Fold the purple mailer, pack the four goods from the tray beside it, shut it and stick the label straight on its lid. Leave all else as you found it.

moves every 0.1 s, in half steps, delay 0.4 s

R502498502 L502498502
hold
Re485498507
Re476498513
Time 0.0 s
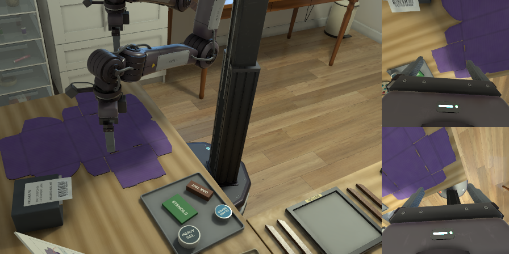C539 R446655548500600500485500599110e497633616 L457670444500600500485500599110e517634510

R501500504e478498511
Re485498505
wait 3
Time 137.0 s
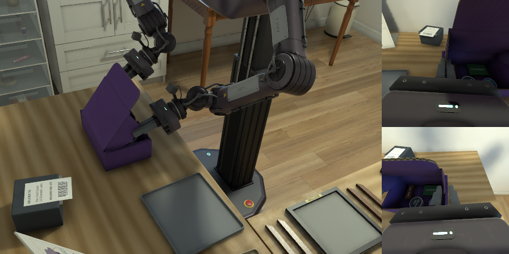C539 R448669509427552456445495584018e441593590 L470679458416533456454503589002e569613445

R467472521524474497500
R467472521524474497500
R469474520524472497500
R471472516526472495500
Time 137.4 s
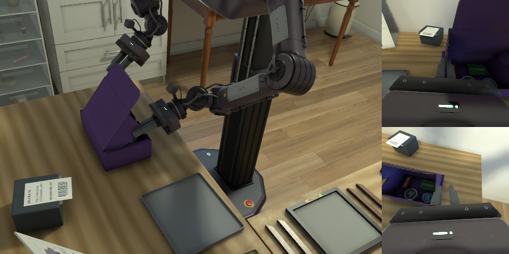C539 R444662515438562452430483569018e436582599 L470679458416533456454503589002e569613445

R476472505526472495540
R482474491524472497540
R490476480524472497540e504466479
R498476468524474497540e505464454
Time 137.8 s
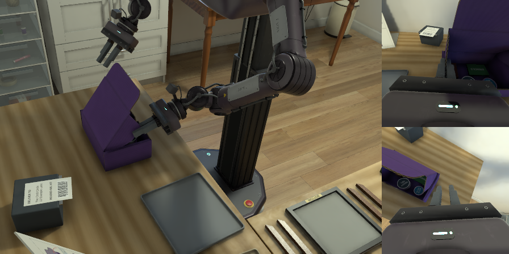C539 R437656519450572452417474548018e435566608 L470679458416533456454503589002e569613445

R502476461524474497540
R502476459524472497540
R502476459524472495528
R504476460524472495500
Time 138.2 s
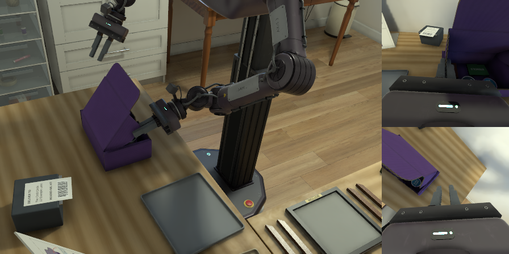C539 R433651516461582457408469524020e437558609 L470679458416533456454503589002e569613445

R507480462524472497500
R511490463524472497500
R517498464524474497500
R522506467524474497500e529496421
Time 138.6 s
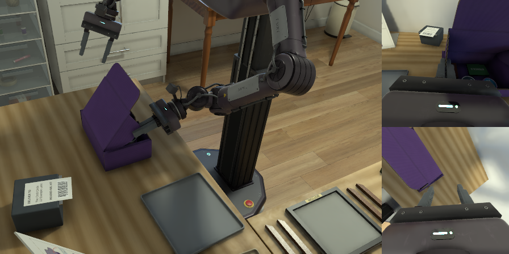C539 R433646506472590466405470498066e438551597 L470679458416533456454503589002e569613445

R528514468524472497500e535498420
R531518469524472497500
R531522480518478498497
R531524502508490498500
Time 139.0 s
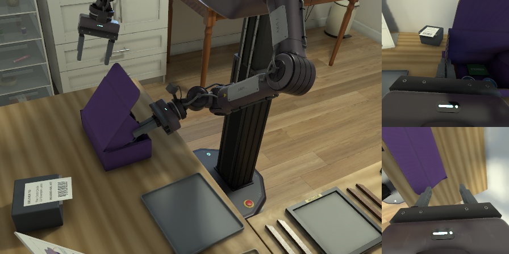C539 R436644498480596479407475472070e443548583 L470679458416533456454503589002e569613445

R530526519502498500495
R529528521
R524536520500500500494
R519542515502500498500
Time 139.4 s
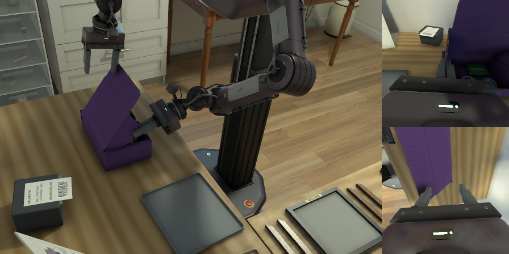C539 R443649492485598491414482452070e450549567 L470679458416533456455503589002e569613445

R512546510501500496493
R507544507501500496500
R501540504502500498495
R499538504503500495500
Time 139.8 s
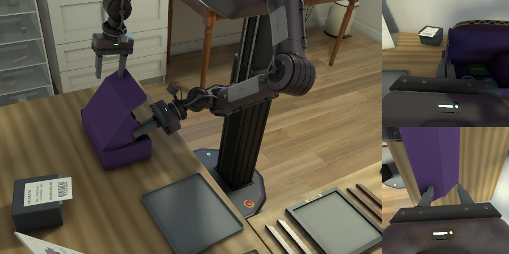C539 R448655495485599492414483452059e449552567 L470679459416532456455503589002e569613445

R494534501503500493500e505524485
R490526500503500493500e507518484
R491518498503500495500
R494510499500502498500
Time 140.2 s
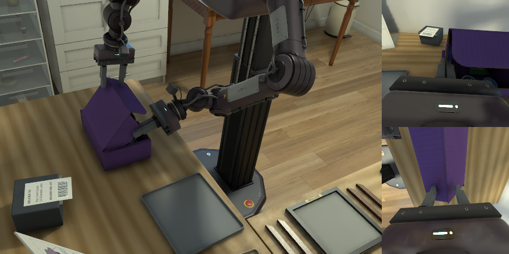C539 R449663495489599494414487451047e449557565 L470679458416532456455504589002e569613445

R496506503
hold
hold
L501496504500502502512
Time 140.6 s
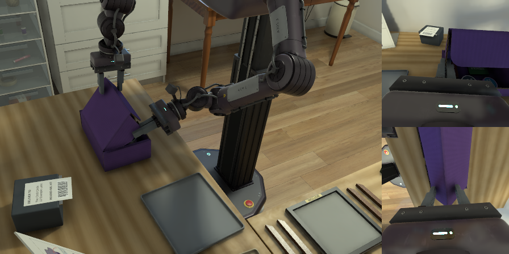C539 R448667495494600497413493451048e450560562 L470679458417533456454503589002e569613445

hold
hold
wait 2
L502500502500500500500
hold
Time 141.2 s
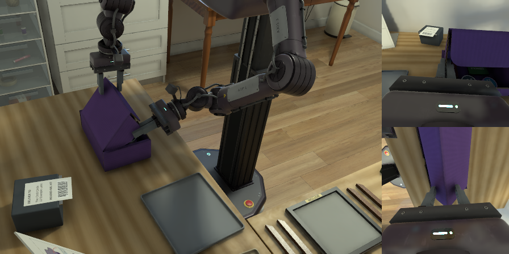C539 R448667495494600496413493451048e450561563 L469679458416533456455503589002e569613445

hold
L503498505
L523490514
R498504502500500500494 L545482522
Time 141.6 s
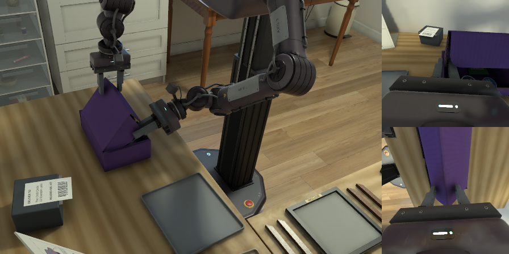C539 R448667495494600496413493451048e450561563 L470679458416533456455503589014e569613445

L558470505
R499504504498500502500 L559460480
R506514509493500514500 L557456458
R513526512487500527500 L549458450
